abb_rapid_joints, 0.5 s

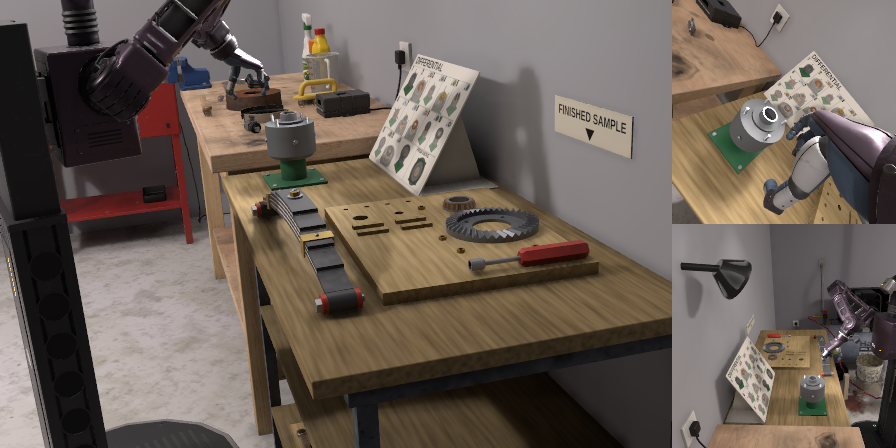R joints 132 4 -112 114 86 -68 110, 420 93 230, 0 0 -100, 100 0 0, 39, tips 12 4 97, 13 74 97, 6 37 62, -8 34 55, -18 33 50. Torso joints 640. Base. Camera -268 -1682 514, 42 85 -31, 88 -47 -7
MoveAbsJ [132.4,3.9,-112.4,114.2,85.9,-67.8,110.1], vmax, fine, tool0;
g_MoveTo 39.0;
Set_thumb [12.4,3.9,96.6];
Set_index [12.8,74.5,97.3];
Set_middle [5.6,36.6,61.9];
Set_ring [-8.5,34.2,55.4];
Set_little [-18.0,33.0,49.8];
Set_torso [640.3];
Set_base [0.0,0.0,0.0];

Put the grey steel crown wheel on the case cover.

MoveAbsJ [132.4,4.0,-112.5,114.2,85.8,-67.8,110.1], vmax, fine, tool0;
g_MoveTo 39.6;
Set_middle [5.6,36.6,62.0];
Set_little [-17.9,33.0,49.8];
Set_base [-43.8,-141.0,16.9];
